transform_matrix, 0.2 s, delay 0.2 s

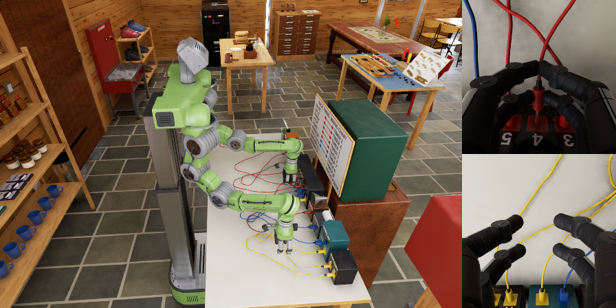R 400 -414 898, 0 0 -100, 0 100 0, 31, tips 18 -23 147, 18 23 146, -18 23 147, -18 -24 147. L 532 55 847, -3 0 -100, -2 100 0, 0, tips 19 4 145, 18 -5 145, -18 -11 145, -18 11 145. Base. Camera 170 -1158 1918, 2 82 -57, 100 -5 -3
right matrix: -1.000 -0.002 0.004 0.400 -0.002 1.000 -0.003 -0.414 -0.004 -0.003 -1.000 0.898; gripper: 0.031; thumb: 0.018 -0.023 0.147; index: 0.018 0.023 0.146; middle: -0.018 0.023 0.147; ring: -0.018 -0.024 0.147
left matrix: -0.999 -0.020 -0.032 0.532 -0.020 1.000 -0.002 0.055 0.033 -0.002 -0.999 0.847; gripper: 0.000; thumb: 0.019 0.004 0.145; index: 0.018 -0.005 0.145; middle: -0.018 -0.011 0.145; ring: -0.018 0.011 0.145
base: 0.000 0.000 0.000

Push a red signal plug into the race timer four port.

right matrix: -1.000 -0.002 0.004 0.400 -0.002 1.000 -0.004 -0.414 -0.004 -0.004 -1.000 0.898; gripper: 0.030; thumb: 0.018 -0.024 0.147; ring: -0.018 -0.023 0.146
left matrix: -0.999 -0.020 -0.030 0.534 -0.020 1.000 -0.003 0.055 0.030 -0.002 -1.000 0.848; thumb: 0.019 -0.026 0.123; index: 0.018 0.038 0.109; middle: -0.018 0.033 0.112; ring: -0.018 -0.034 0.111
